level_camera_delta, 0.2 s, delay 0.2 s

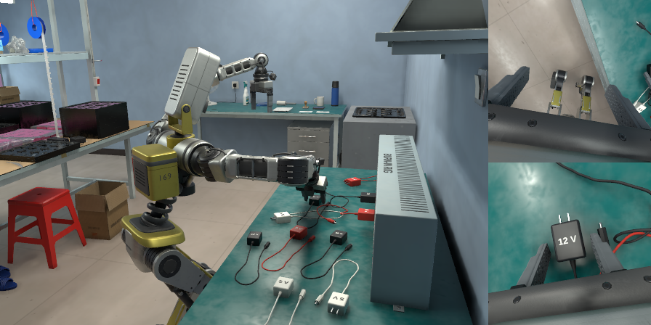R 258 580 1531, 24 82 52, 91 0 -42, 58. L 70 274 1866, 0 100 0, 56 0 -83, 110. Base. Camera 605, -1 27 96, 100 3 0

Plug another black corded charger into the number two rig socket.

R501504503500500500471 L500500500 B500500500
